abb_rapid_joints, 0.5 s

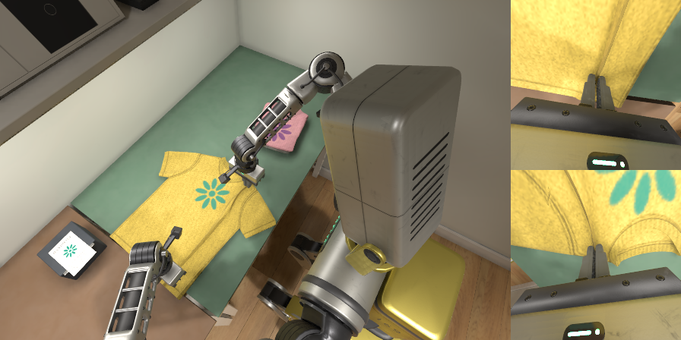R joints 112 22 -127 104 -74 58 -18, 416 -90 795, 0 0 -100, 100 -2 0, 2. L joints 109 56 -125 108 -85 69 -42, 420 270 794, 0 0 -100, -100 1 0, 5. Torso joints 300. Base. Camera 137 228 1595, 31 -41 -86, -81 -58 -2
T_ROB_R: MoveAbsJ [112.2,22.0,-127.3,104.1,-74.3,58.4,-18.4], vmax, fine, tool0;
T_ROB_R: g_MoveTo 2.2;
T_ROB_L: MoveAbsJ [109.4,55.6,-124.6,108.2,-85.2,69.1,-42.2], vmax, fine, tool0;
T_ROB_L: g_MoveTo 5.3;
Set_torso [299.9];
Set_base [0.0,0.0,0.0];

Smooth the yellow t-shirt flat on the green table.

T_ROB_R: MoveAbsJ [113.2,22.6,-126.5,103.7,-73.1,59.9,-19.5], vmax, fine, tool0;
T_ROB_R: g_MoveTo 0.0;
T_ROB_L: MoveAbsJ [110.5,55.6,-123.7,107.6,-83.8,70.8,-43.0], vmax, fine, tool0;
T_ROB_L: g_MoveTo 0.0;
Set_base [-0.2,0.0,0.0];
